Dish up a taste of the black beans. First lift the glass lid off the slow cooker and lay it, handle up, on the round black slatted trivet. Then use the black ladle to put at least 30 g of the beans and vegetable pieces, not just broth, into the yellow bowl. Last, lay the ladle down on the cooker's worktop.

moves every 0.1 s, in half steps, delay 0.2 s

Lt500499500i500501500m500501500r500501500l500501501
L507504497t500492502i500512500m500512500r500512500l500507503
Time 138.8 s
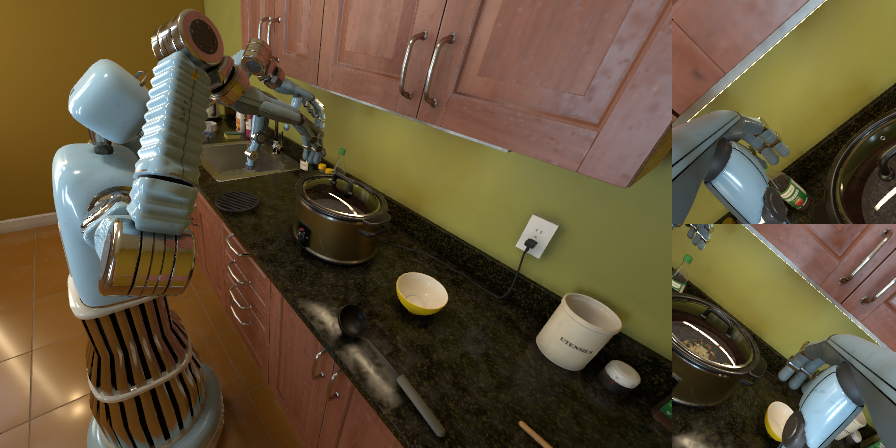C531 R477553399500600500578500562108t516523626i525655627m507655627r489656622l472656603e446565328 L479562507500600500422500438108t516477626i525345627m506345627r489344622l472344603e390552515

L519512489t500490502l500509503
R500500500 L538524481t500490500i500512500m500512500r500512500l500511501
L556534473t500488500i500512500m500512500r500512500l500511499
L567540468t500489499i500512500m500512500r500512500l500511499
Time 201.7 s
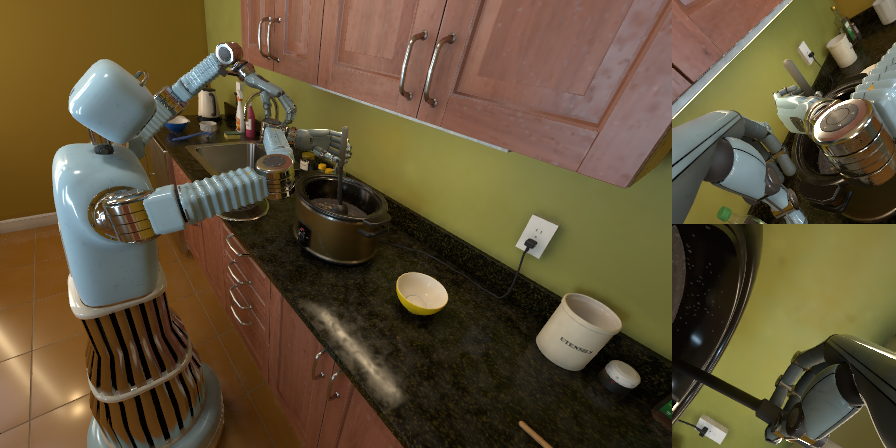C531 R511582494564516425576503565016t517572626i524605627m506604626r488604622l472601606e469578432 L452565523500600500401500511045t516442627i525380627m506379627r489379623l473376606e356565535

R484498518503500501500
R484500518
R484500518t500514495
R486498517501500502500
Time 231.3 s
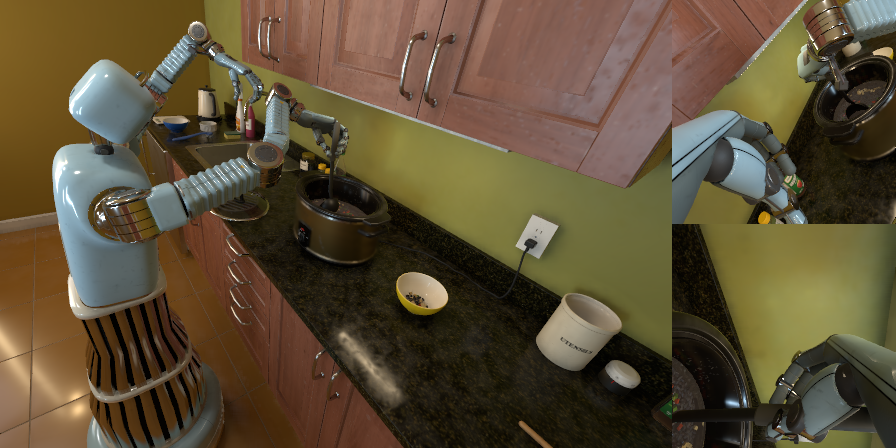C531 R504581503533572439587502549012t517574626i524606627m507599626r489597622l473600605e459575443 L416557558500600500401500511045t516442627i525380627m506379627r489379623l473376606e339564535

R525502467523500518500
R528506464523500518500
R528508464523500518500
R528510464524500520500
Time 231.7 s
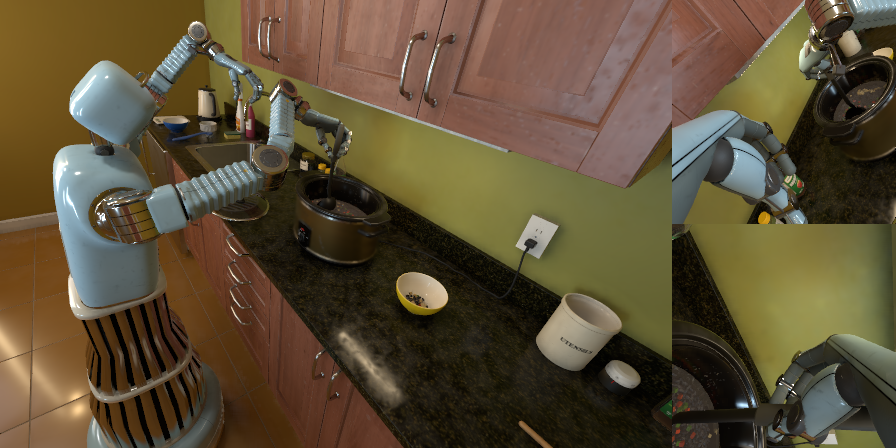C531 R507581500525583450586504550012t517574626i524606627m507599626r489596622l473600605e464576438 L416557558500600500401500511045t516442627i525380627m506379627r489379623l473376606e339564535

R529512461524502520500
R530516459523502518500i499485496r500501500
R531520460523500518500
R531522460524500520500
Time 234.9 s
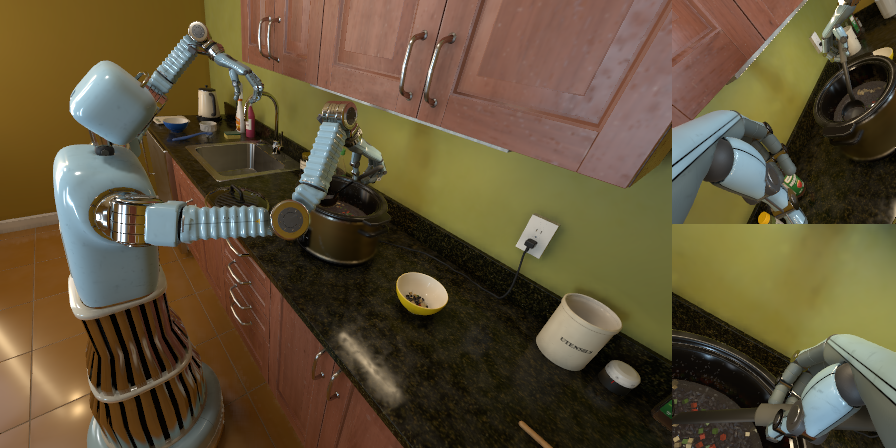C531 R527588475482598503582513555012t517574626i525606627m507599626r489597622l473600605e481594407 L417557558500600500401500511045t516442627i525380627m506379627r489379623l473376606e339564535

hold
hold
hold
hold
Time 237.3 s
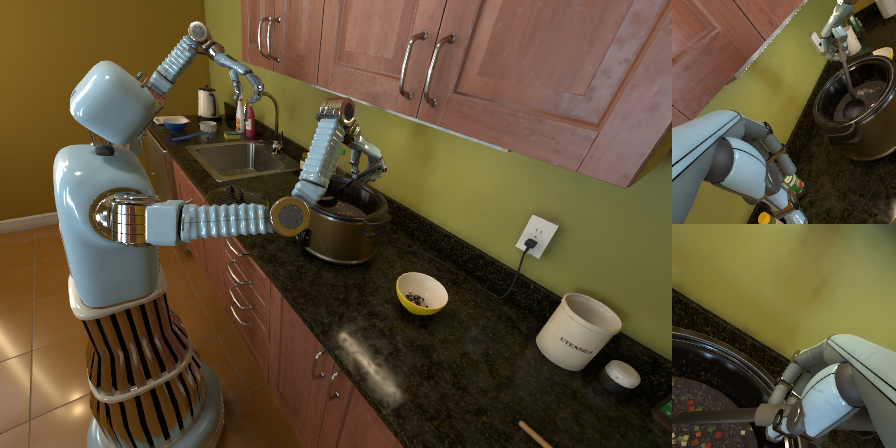C531 R527586474486599498583513555012t517574626i525606627m507599626r489597622l473600605e481591408 L417557558500600500401500511045t516442627i525380627m506379627r489379623l473376606e339564535

R481468506473496477500
R479472507473498477500
R478478510473498477500
R478484510473498477500
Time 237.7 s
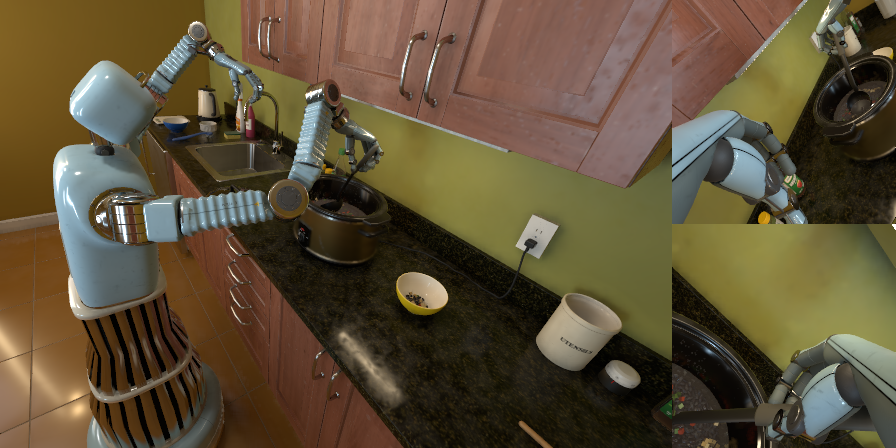C531 R524579475503597478583510554012t517574626i525606627m507599626r489597622l473600605e479583413 L417557558500600500401500511045t516442627i525380627m506379627r489379623l473376606e339564535

R480490509471498478500
R480498509471498480500r500499500l501499499e492484512
R481502511473500479500e492486512
R481506511473500477500i498484495l499500501e493486510
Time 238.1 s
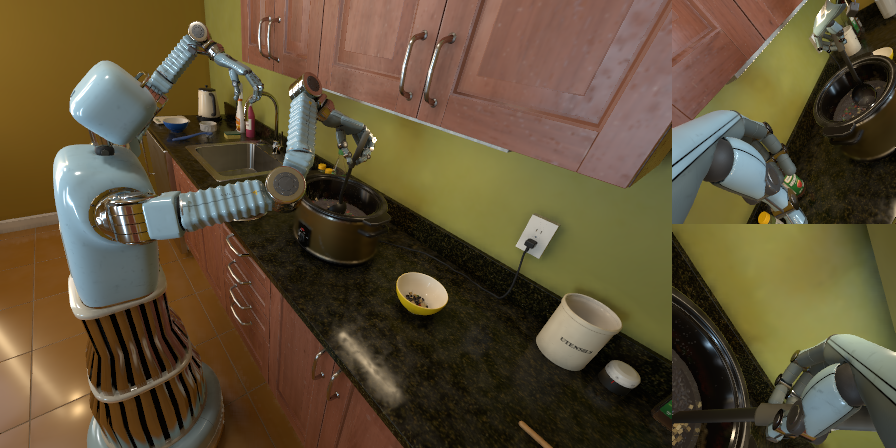C531 R520575476520588457584506553012t517574626i525606627m507599626r489597622l473600605e477579417 L416557558500600500401500511045t516442627i525380627m506379627r489379623l473376606e339564535

R482510508473500479500e496478500
R487510506478500485500e496480500
R493506503487500490500e498488501
R495504502e498494501
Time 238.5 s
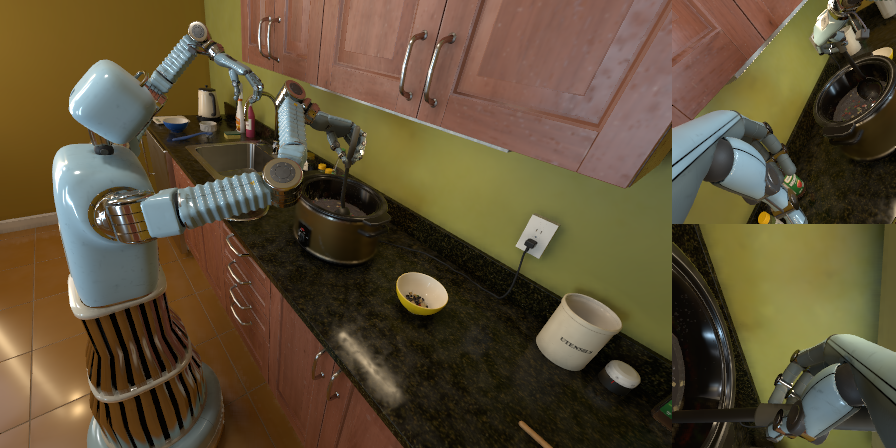C531 R517576477535572440585503553012t516574626i525605627m507599626r489596622l473600606e475575419 L416557558500600500401500511045t516442627i525380627m506379627r489379623l473376606e339564535

hold
hold
R499500498500500500500
hold
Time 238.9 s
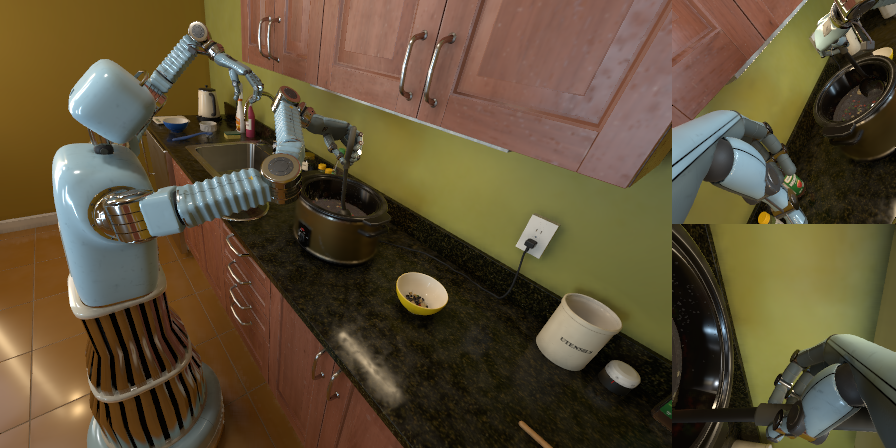C531 R516577478538567436585502552012t516574626i525605627m507599626r489596622l472600606e475573419 L417557558500600500401500511045t516442627i525380627m506379627r489379623l473376606e339563535

hold
hold
hold
R492502506e496494502
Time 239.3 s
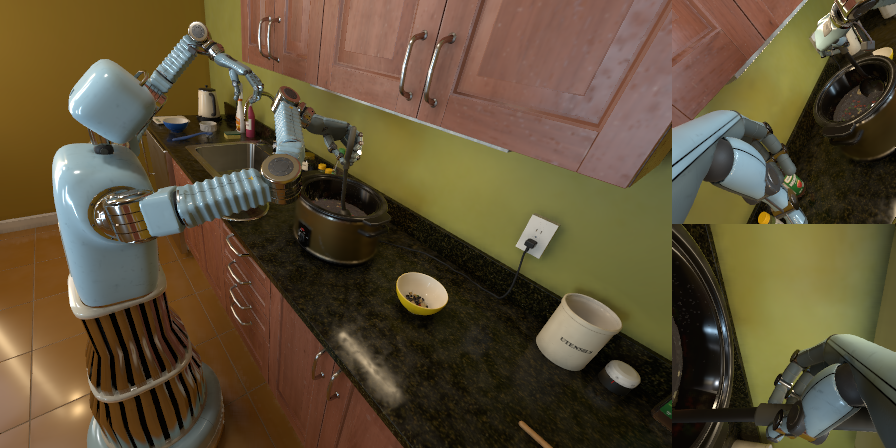C531 R516577478538567436585502552012t516574626i525605627m507599626r489596622l472600606e475573419 L417557558500600500401500511045t516442627i525380627m506379627r489379623l473376606e339563535

R482506514e493486505
R478506519e490484513
R476506519e490488513
R478510519e490488513
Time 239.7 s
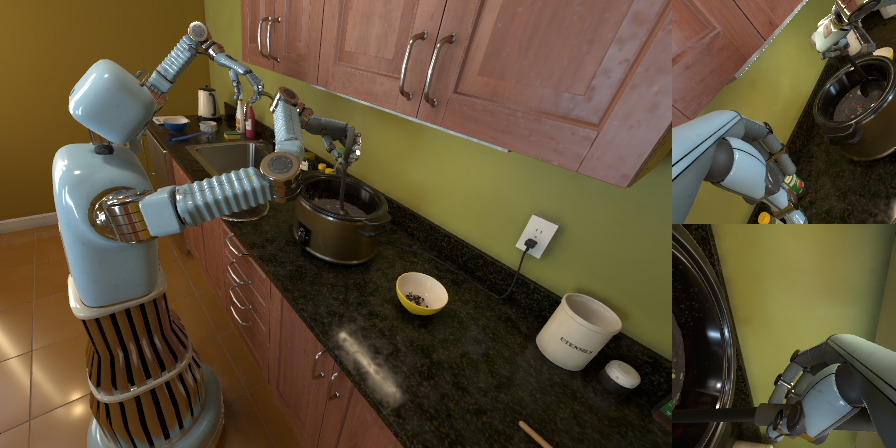C531 R514578479538567436585502552012t516574626i525605627m507599626r489596622l472600606e474572420 L417557558500600500401500511045t516442627i525380627m506379627r489379623l473376606e339563535

R478508519e489488516
R478508519e489490516
R478508519e489486514
R479504518501500502500
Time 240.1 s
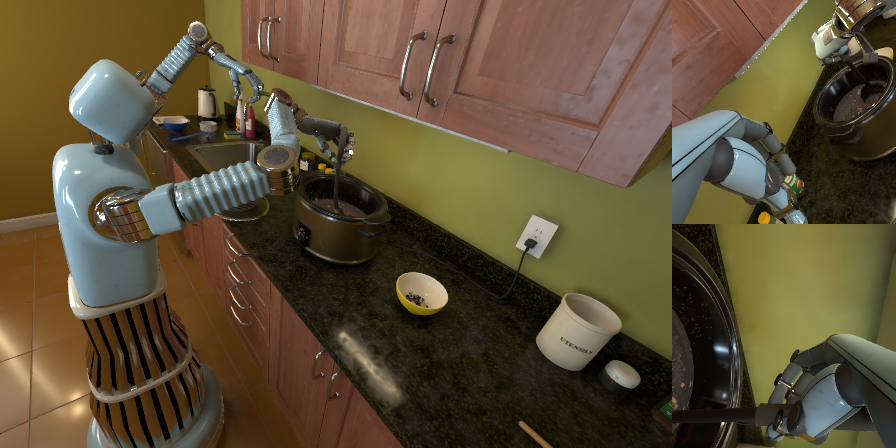C531 R509580484538566436585502552012t516574626i525605627m507599626r489596622l472600606e472569423 L417557558500600500401500511045t516442627i525380627m506379627r489379623l473376606e339564535

R483504516503500503500
R485502515504500505500e490492513
R489500514507500506500e493486503
R490496511507500506500e493490505
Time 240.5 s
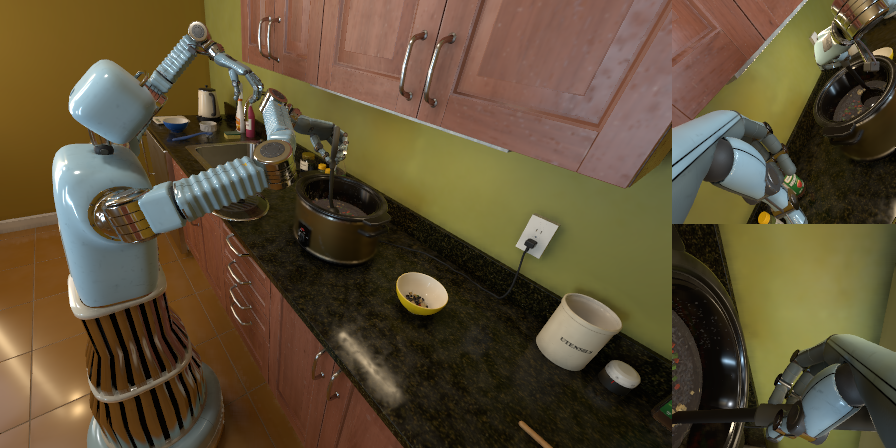C531 R505581488537567436585502552012t516574626i525605627m507599626r489596622l472600606e470567426 L416557558500600500401500511045t516442627i525380627m506379627r489379623l473376606e339564535

R490496511507500506500e493492505
R492498512509498505500e495486502
R493496510510498507500e498490496
R499496503511500510500e501492493
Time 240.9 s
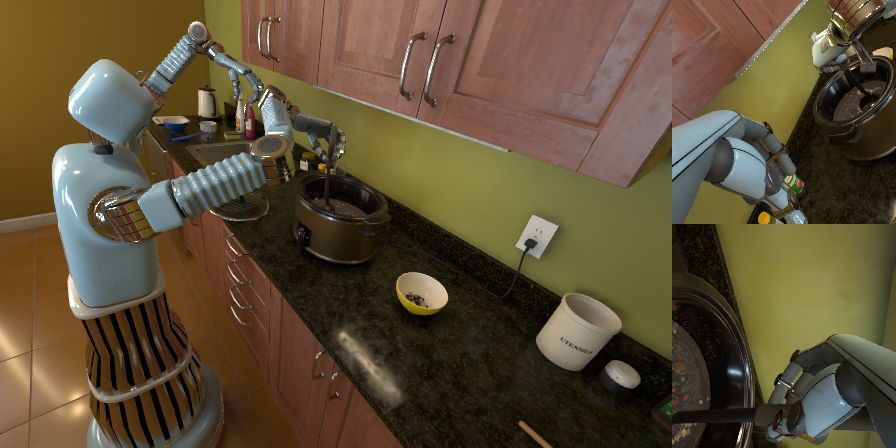C531 R502581491534571439585504552012t516574626i525605627m507599626r489596622l472600606e468565428 L416557557500600500401500511045t516442627i525380627m506379627r489379623l473376606e339564535

R505498498514500511500
R512500493518500512500e511488471
R519502488520500515500e514484461
R520502485521500517500
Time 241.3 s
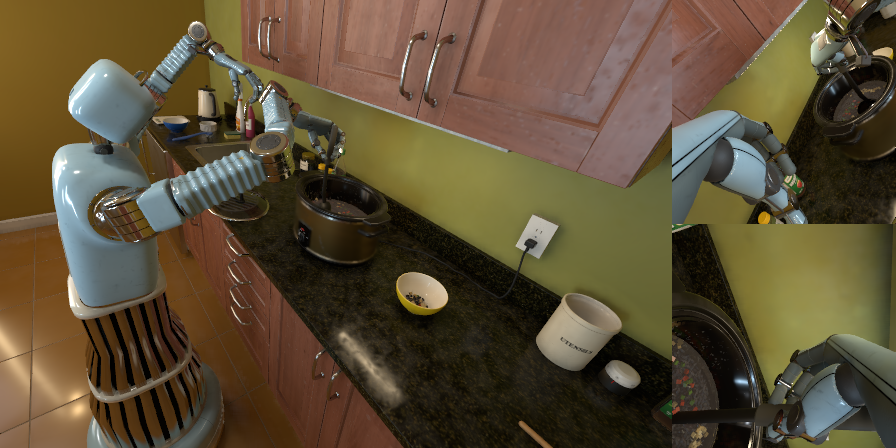C531 R502581492530578445585505553012t516574626i525605627m507599626r489596622l472600606e468563426 L416557558500600500401500511045t516442627i525380627m506379627r489379623l473376606e339563535

R521506484523500518500
R524508481523500518500t504512496m499499499r500501500
R527510477523500518500
R527512473523502518500
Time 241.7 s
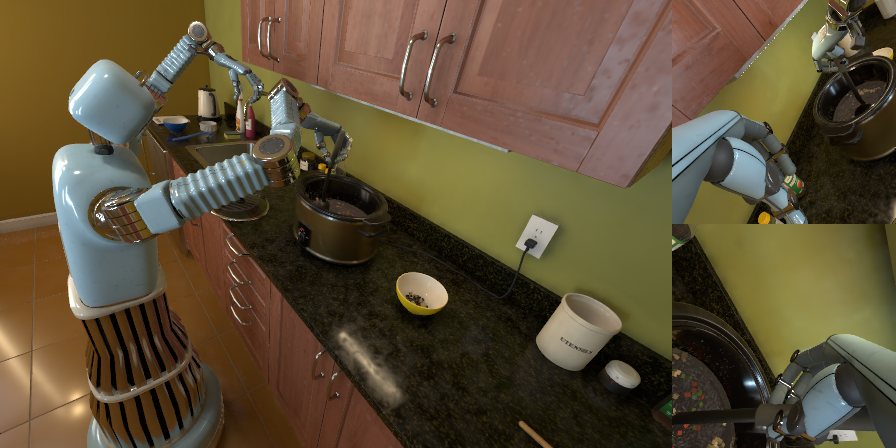C531 R506583490520589458584507554012t516574626i525605627m507599626r489596622l472600606e472563417 L416557558500600500401500511045t516442627i525380627m506379627r489379623l473376606e339564535

R528516470523502518500
R530518469523500518500
R530520469523500518500
R528520470523500518500
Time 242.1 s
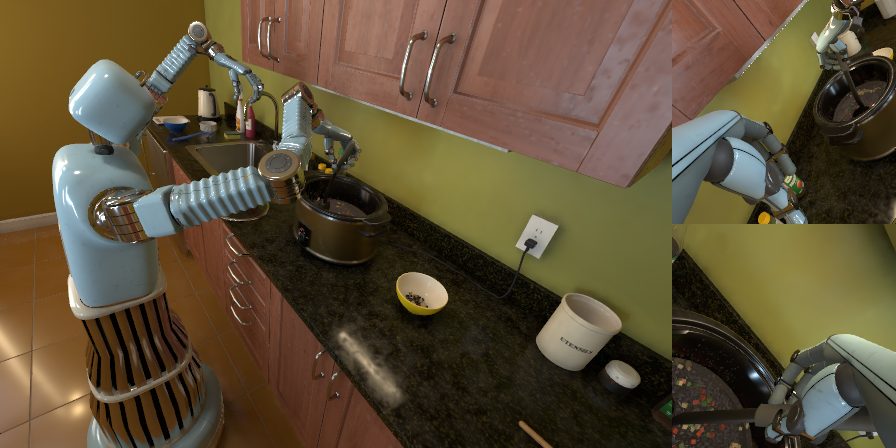C531 R511586485507596474583509555012t517574626i525605627m506599625r489597622l472600606e477568406 L416557558500600500401500511045t516442627i525380627m506379627r489379623l473376606e339564535

R527520471523500518500
R525520472523502518500
R523518473522502516500
R521516473522500516500
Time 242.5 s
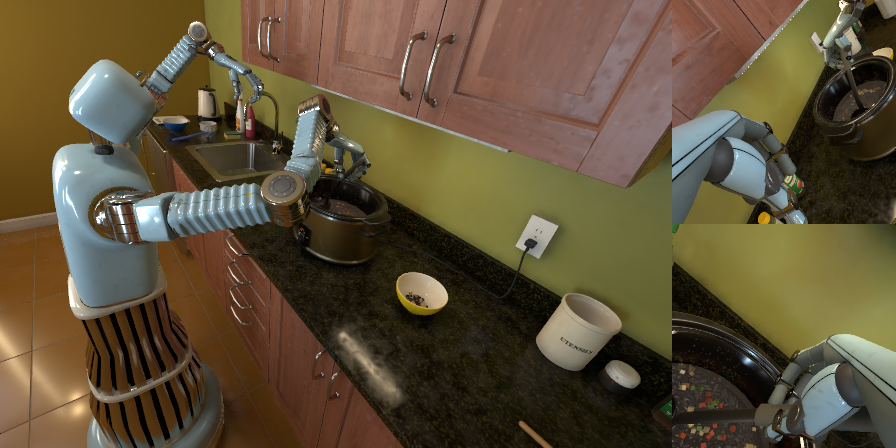C531 R517591479493599491582511557012t517574626i525605627m506599625r489597622l472600606e481575394 L417557558500600500401500511045t516442627i525380627m506379627r489379623l473376606e339564535

R521512473520500515500
R518500477514500511500
R514486483510500507500
R510476489
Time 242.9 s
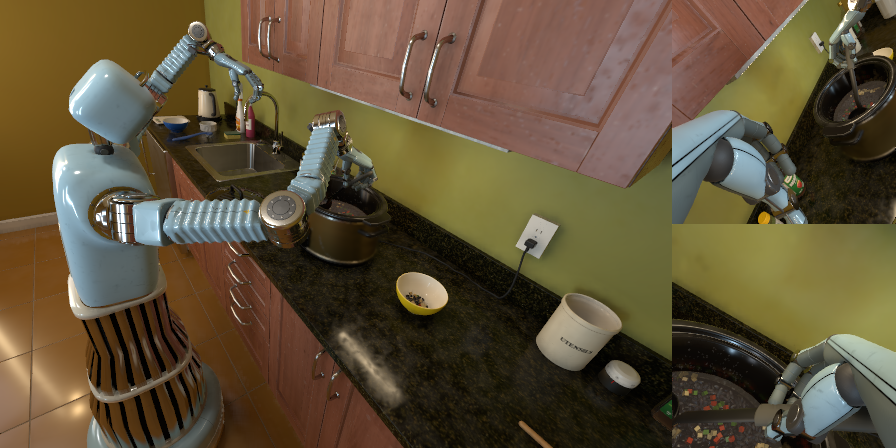C531 R522595474481598506580512558012t517573626i525605627m506599625r489597622l472600606e482581384 L417557558500600500401500511045t516442627i525380627m506379627r489379623l473376606e339564535

R508474492500500500500
R503482497t502513495r500499500l501499499
hold
R499498498
